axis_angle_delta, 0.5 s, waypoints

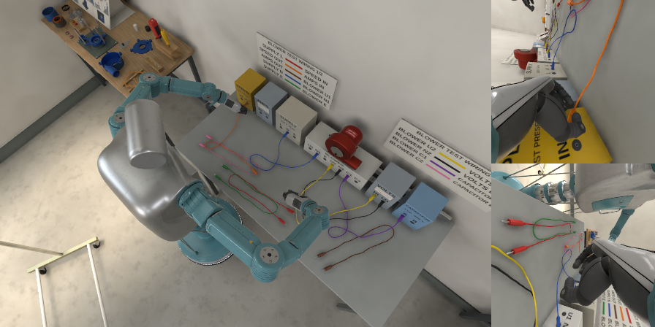R 378 -422 138, 58 27 -77, -42 91 0, 13, tips 17 27 106, 18 66 108, 7 44 74. L 584 125 49, 61 1 -79, -1 100 0, 9, tips 18 -30 107, 17 -64 108, 6 -43 74. Base. Camera 28 -630 1358, 23 36 -91, 69 -71 -11

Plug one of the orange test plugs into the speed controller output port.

right position: 0.0 0.0 0.0; gripper: 1.3; thumb: 0.0 0.0 0.0; index: -0.1 0.1 0.0; middle: 0.0 0.0 0.0
left position: 0.0 0.0 0.0; gripper: 0.0; thumb: 0.0 -0.6 0.0; index: 0.1 0.7 0.0; middle: 0.0 0.0 0.0
base: 0.0 0.0 0.0
